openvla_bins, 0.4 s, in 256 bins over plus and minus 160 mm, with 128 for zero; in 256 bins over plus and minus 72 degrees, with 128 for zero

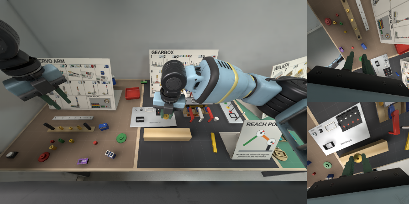R 57 61 453, 0 65 76, 99 11 -9, 23. L -328 3 366, 1 65 76, 60 -61 52, 24. Base. Head 0 49. Camera 1304, 0 -66 -76

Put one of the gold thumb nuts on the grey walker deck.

180 86 155 128 107 103 34 128 128 128 128 128 128 56 128 128 128 128 128
